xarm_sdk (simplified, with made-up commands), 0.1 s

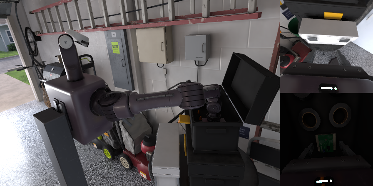R 510 -456 1086, 0 0 -100, 53 -85 0, 88. L 368 29 1116, 32 -55 -77, -87 -50 0, 68. Camera -305 -782 1749, 64 66 -38, 68 -73 -12
right.set_servo_cartesian([510.3, -456.3, 1086.4, -180.0, 0.1, 32.1])
right.set_gripper_position(681)
left.set_servo_cartesian([368.1, 29.3, 1115.6, -179.8, -39.9, -60.1])
left.set_gripper_position(526)

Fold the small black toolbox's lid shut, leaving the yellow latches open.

right.set_servo_cartesian([509.3, -456.3, 1130.1, -180.0, 0.2, 32.2])
left.set_servo_cartesian([367.7, 29.5, 1115.7, -179.8, -40.0, -60.1])
